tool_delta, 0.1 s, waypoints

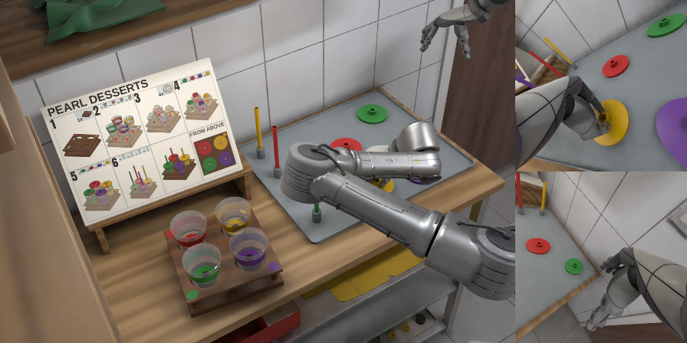R 456 866 1378, 0 100 0, -80 0 60, 104, tips 9 -10 133, 25 112 135, 6 113 135, -11 113 131. L 236 1083 1104, 0 100 0, 81 1 -59, 8, tips 16 -32 134, 17 -66 135, 7 -47 78, -11 -44 70. Base. Camera 1112, -5 68 73, 100 8 0

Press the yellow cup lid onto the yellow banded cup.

R500500500r500500500 L500500485500500500492t501487496i502511496m500500495r500500497 B500500500
